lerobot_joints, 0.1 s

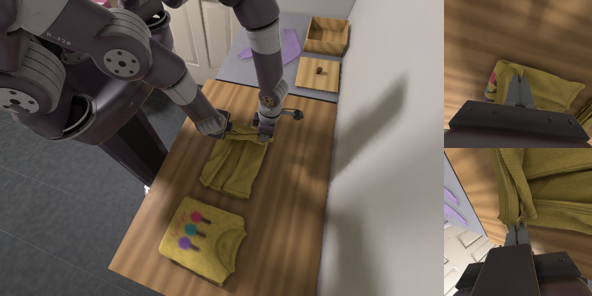R joints -30 28 95 40 89 28 -54, 324 82 83, -1 53 -85, -2 -85 -53, 7. L joints -15 80 -15 97 1 17 -162, 479 75 86, 1 -1 -100, 5 -100 1, 4. Torso joints 871. Base. Camera 503 -333 728, -22 44 -87, 94 33 -7
{"right_j1.pos": -29.6, "right_j2.pos": 28.0, "right_j3.pos": 94.5, "right_j4.pos": 39.9, "right_j5.pos": 88.5, "right_j6.pos": 27.8, "right_j7.pos": -53.6, "right_grip.pos": 7, "left_j1.pos": -15.4, "left_j2.pos": 79.9, "left_j3.pos": -14.9, "left_j4.pos": 97.2, "left_j5.pos": 0.6, "left_j6.pos": 17.0, "left_j7.pos": -162.0, "left_grip.pos": 4, "t1.pos": 871.4, "forward.pos": 0.0, "left.pos": 0.0, "turn_left.pos": 0.0}

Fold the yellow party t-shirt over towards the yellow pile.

{"right_j1.pos": -30.4, "right_j2.pos": 28.3, "right_j3.pos": 94.1, "right_j4.pos": 39.8, "right_j5.pos": 88.7, "right_j6.pos": 27.3, "right_j7.pos": -53.0, "right_grip.pos": 8, "left_j1.pos": -14.8, "left_j2.pos": 79.9, "left_j3.pos": -14.8, "left_j4.pos": 97.5, "left_j5.pos": 1.4, "left_j6.pos": 16.6, "left_j7.pos": -163.4, "left_grip.pos": 2, "t1.pos": 871.4, "forward.pos": -1.8, "left.pos": -46.6, "turn_left.pos": 0.0}
